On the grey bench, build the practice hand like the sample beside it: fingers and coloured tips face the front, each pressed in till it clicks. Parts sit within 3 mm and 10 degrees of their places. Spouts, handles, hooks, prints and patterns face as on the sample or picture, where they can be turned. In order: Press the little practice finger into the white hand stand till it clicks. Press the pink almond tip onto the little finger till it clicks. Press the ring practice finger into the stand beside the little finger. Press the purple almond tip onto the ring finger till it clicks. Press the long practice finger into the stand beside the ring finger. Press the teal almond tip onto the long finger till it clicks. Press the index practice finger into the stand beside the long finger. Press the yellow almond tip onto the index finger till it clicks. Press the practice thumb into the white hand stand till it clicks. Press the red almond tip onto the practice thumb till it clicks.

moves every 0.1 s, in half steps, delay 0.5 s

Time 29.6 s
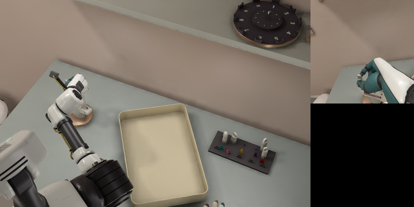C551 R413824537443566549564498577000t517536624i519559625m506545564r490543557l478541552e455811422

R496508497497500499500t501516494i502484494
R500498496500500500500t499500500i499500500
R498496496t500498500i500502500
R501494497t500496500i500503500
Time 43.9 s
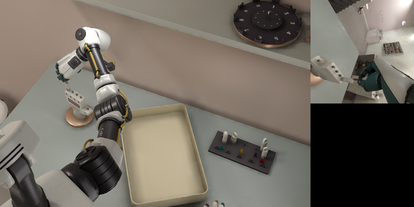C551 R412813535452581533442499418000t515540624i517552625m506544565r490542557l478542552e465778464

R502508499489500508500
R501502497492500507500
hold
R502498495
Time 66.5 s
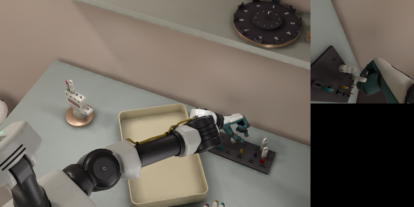C551 R584852491561569460560493580007t515531624i515562626m506543575r490540566l478539559e531761432

hold
hold
hold
R495490498
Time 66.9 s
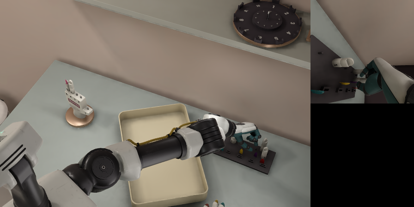C551 R591855484551577462571488569007t515531624i515562626m506543575r490540566l478539559e533761429

R493490499
R493490499
hold
hold
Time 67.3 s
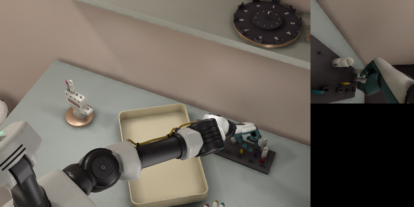C551 R591855484551577461571487569007t515531624i515562626m506543575r490540566l478539559e533761429

hold
R503504489
R510514481500498500500
R514520475
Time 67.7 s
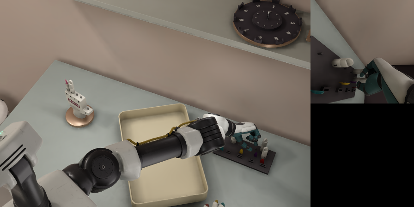C551 R590854484551577461571487569007t515531624i515562626m506543575r490540566l478539559e533760430

R509518479t500505500i501494500
R505510488
R498502496t500505500i501494500
Rt500504500i501494500
Rt500504500i501494499
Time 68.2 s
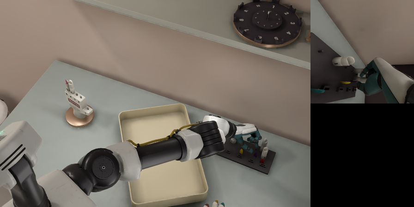C551 R592856483551577461571488570007t515531624i515562626m506543575r490540566l478539559e533764427

Rt500504500i500495499
Rt500501500i500498500
R496494497t500504498i500494498m500500499r500500499
Rt501507497i502491497m500500497r500500497l501501497
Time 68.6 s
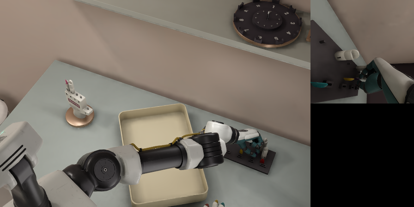C551 R594860480552577462570488570000t515536624i516556626m506543575r490540566l478539559e533769423

Ri501494498
Rt501511497i501494498m500500497r500500497
Rt501510498m500500497r500500497l500500498
Rm500500497r500500497l500500498
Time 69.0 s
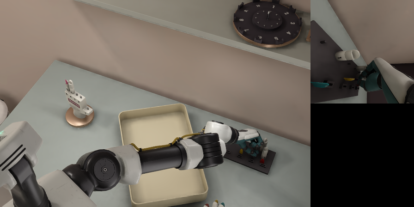C551 R594860481552577462570488570000t515538625i516553626m506543575r490540566l478539559e533769423

R496496497
Rt501510497m500500497r500500497l500501498
hold
hold
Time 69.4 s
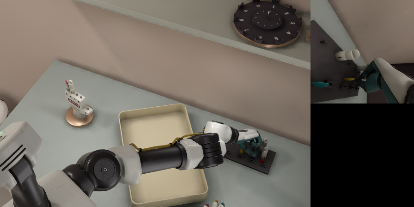C551 R593860481552577462570487570000t515537624i517549625m506543571r490540563l479540557e533769423

R494478506496498497500m500501498r500501499l500501499
R483460516488496495500
R460452531475488491500
R435454540462482489500m500500499r500501499
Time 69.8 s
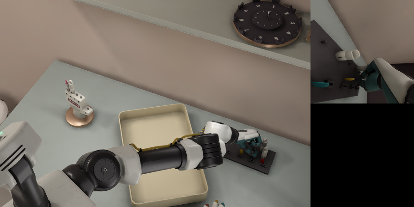C551 R593860480552577462570487570000t515538625i517550625m506543568r490540560l479540554e533769423

R414456547453478489500
R408456548448476492500
R402458546446474497500
R400462542448472501500
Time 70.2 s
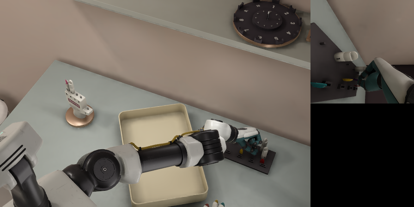C551 R593857482553575460569489571000t515538625i517550625m506544565r490541558l478541553e533766426

R393466542449470507500
R392468540452468512500
R389470542457464517500
R391474543460460519500
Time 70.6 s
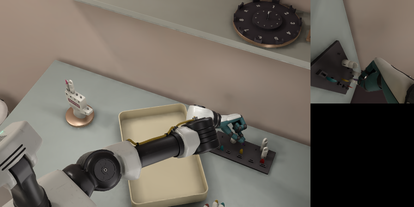C551 R578849491565557449558508581000t515538625i517550625m506544564r490542557l478541552e529764433

R391476543464458522500
R393476542468456522500
R391476543471452522500
R393474542476450522500
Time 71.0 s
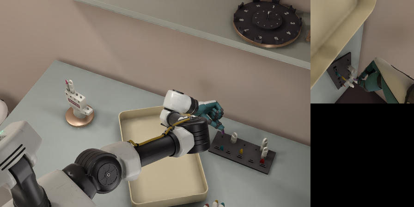C551 R558842500574541446539539583000t515538625i517550625m506544564r490542557l478541552e525769437

R395472541478450523500
R395470541480450522500t502510497i501494498
R395468541484448520500
R396466538486446521500
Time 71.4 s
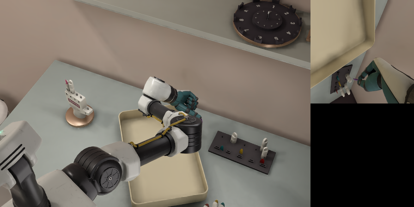C551 R536838509582540459508563577000t515538625i517550625m506544564r490542557l478541552e520773440

R396464535489446522500
R400464534491446521500
R399464532493444520500
R401464526495444521500
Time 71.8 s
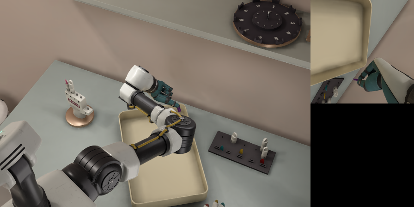C551 R515833519586548481473573563000t515538625i517550625m506544564r490542557l478541552e514777443

R401462524496446522500
R401464519496446522500
R404466516496446522500
R405470510496444522500
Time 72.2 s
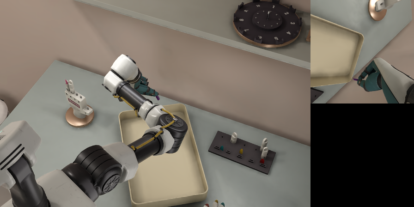C551 R494827528580560509442571541000t515538625i517550625m506544564r490542557l478541552e508781447

R409472504497446524500
R409474499496446527500
R410474494497448529500
R410474489498448530500
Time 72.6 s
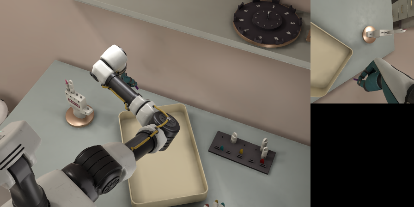C551 R474821534562571534422562512000t515538625i517550625m506544564r490542557l478541552e501783450

R412474484497450531500
R414476480497452533500
R417474477497454536500
R420474475499454539500
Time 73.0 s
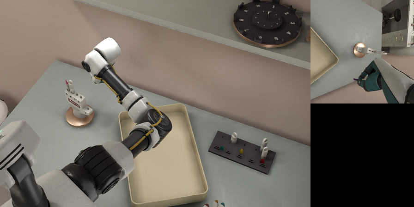C551 R454816537533580550415548479000t515538625i517550625m506544564r490542557l478541552e495783453

R429472477500460538500
R440478482501466536500
R459494492501476527500
R478508501500486516500
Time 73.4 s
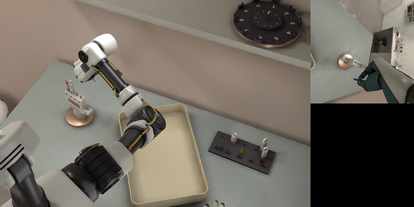C551 R435812534496584554419529449000t515539625i517550625m506544564r490542557l478541552e491782456

R492510502
R498502501501498502500
hold
hold
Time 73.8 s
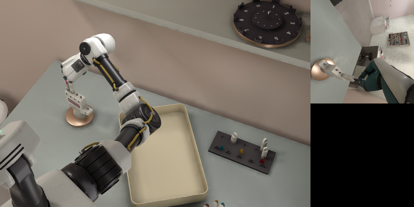C551 R419807530460578548432510428000t515539625i517550625m506544564r490542557l478541552e487782458

hold
hold
hold
R504498495
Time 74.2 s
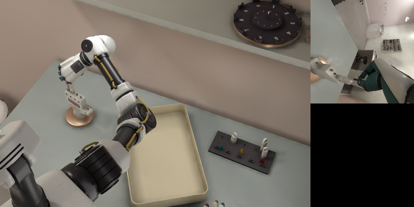C551 R415809531452575545436505423000t515539625i517550625m506544564r490542557l478541552e484782458

R504500495
hold
R500496496
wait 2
R499498498t502512496i501493498
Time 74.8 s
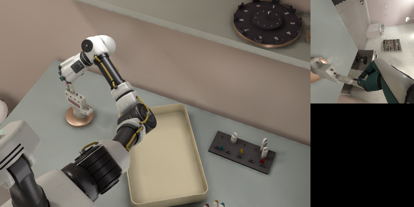C551 R416809531452575545436505423000t515539625i517550625m506544564r490542557l478541552e484782458

R500500500502498499500r499501499l500500499
R501504502503496496500i501492497m500501499
R504506503
R503508501
R503508501497500504500
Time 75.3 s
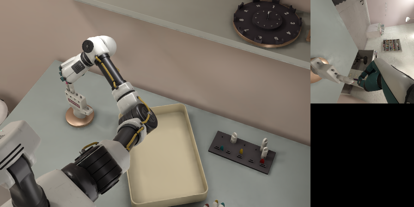C551 R416809531452575545436505423000t515539625i517550625m506544564r490542557l478541552e485782458

R502508499490500507500
R502504499490500507500
hold
hold
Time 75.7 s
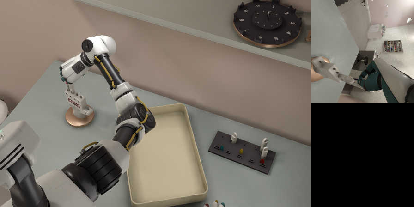C551 R416810531452575545438507422000t515540624i517552626m506545564r489543557l478542552e483783459

R500498496
hold
Rt502512496i502488496
R499504498t503518493i503482493
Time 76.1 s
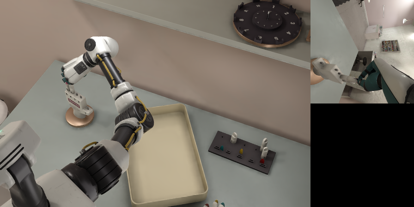C551 R417812532449576541437501422000t515540624i517552626m506545563r489543557l478542551e482782459

R499508498t503521491i504479491
R499512498
R501516497t504521491
R501516497m500500499r500501499
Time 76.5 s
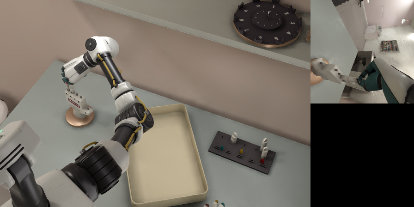C551 R417813532449575541437500422000t515540624i517552626m506545563r489543557l478542551e482782459

R500516500
R500514500497500499500
Rt508521491
hold
